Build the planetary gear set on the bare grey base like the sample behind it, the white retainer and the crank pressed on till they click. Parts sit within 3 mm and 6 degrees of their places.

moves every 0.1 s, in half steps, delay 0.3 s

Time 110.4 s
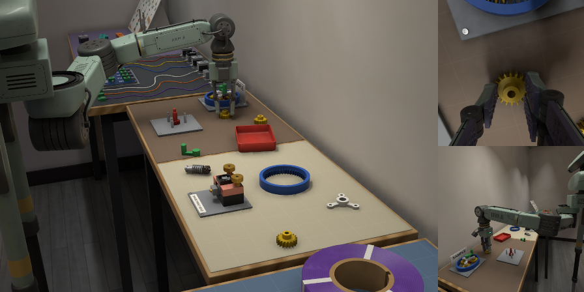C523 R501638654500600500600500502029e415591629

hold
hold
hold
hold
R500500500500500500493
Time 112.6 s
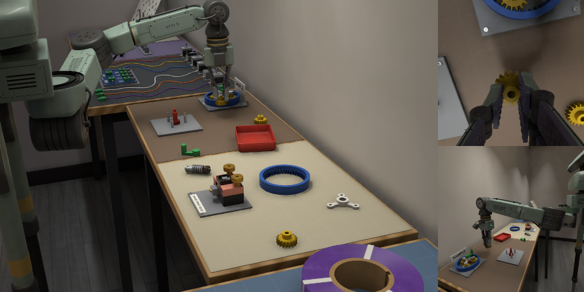C523 R495623653505600506599494515016e404581627

R405488478487442499500e425482473
R410502477478444506500e446492479
R420514478472450510500e460498486
R433524483476460512500
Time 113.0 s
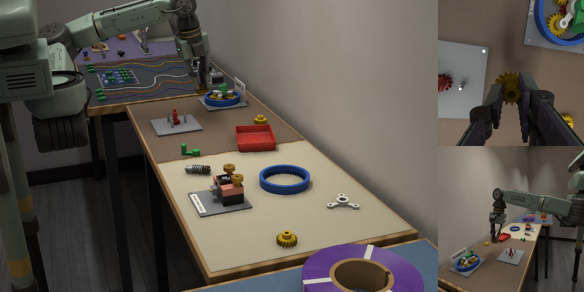C523 R478615649511598517584481551016e383577622

R447530487481470509500
R467528491490484504500
R483522495495494502500
hold
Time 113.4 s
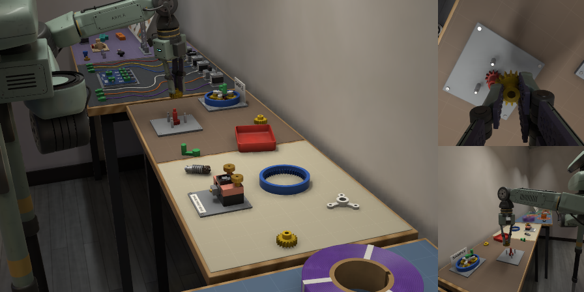C523 R462618645502600503562496579016e375578619

hold
R500500500
hold
R500502500
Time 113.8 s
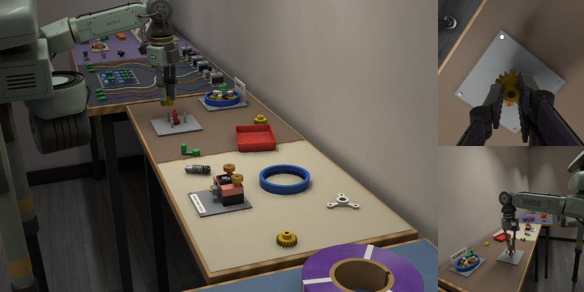C523 R458622644500600500558500582016e373580619

R499514502
R499526502e496508500
R500530500500502500500e496508500
R500530500
R500528500
